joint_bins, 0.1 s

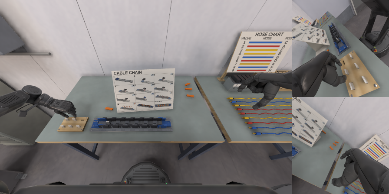R joints 145 100 -113 128 -96 87 -150, 327 -403 337, 0 0 -100, 100 0 0, 50, tips 15 3 124, 15 91 125, 7 44 74, -10 40 66, -22 39 59. L joints 78 68 -105 59 138 -76 -112, 403 487 66, 0 0 -100, -3 100 0, 20, tips 15 -22 124, 15 -72 126, 6 -44 74, -10 -40 66, -21 -39 60. Torso joints 395. Base. Head 0 48. Camera 69 0 625, 67 0 -74, 0 -100 0

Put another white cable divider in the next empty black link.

128 128 128 128 128 128 128 132 128 128 128 128 128 128 128 128 128 128 128 128 128 128 128 127 127 128 127 128 129 127 55 128 128 128 128 128 128 128 128 128 128 128 128 128 128 128 128 128 128 128 128 128
